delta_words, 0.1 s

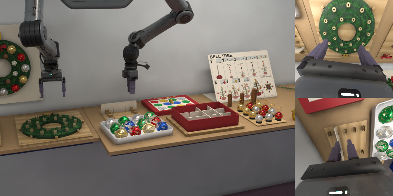R -84 685 2169, 0 100 0, 35 0 -94, 24. L -458 639 1952, 0 100 0, -98 0 -18, 94. Base. Camera 818, 0 32 95, 100 0 0

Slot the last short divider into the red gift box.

R left 13 down 1 away 1 B500500500
